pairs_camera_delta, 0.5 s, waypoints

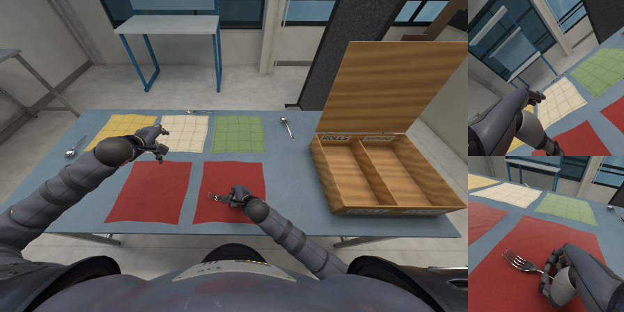R -15 192 687, -44 55 71, 9 -76 64, 0, tips 19 38 106, 20 53 108, 6 43 69, -10 41 61, -22 40 55. L -270 -37 595, 0 36 93, -1 93 -36, 96, tips 15 12 123, 21 -106 124, 4 -106 125, -13 -107 122, -28 -104 102. Base. Head 0 54. Camera 675, 0 -58 -81

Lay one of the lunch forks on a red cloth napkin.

R: position x=+0 y=+1 z=+2 rotation rx=+0.0 ry=-2.5 rz=-3.2 thumb thumb_x=+0 thumb_y=+3 thumb_z=-1 index index_x=+0 index_y=-4 index_z=-2 middle middle_x=+0 middle_y=+0 middle_z=+0 ring ring_x=+0 ring_y=+0 ring_z=+0 little little_x=+0 little_y=+0 little_z=+0 | L: position x=+0 y=+0 z=+0 | base forward=+0 left=+0 turn_left=+0.0 | head pan=-0.1 tilt=+0.0
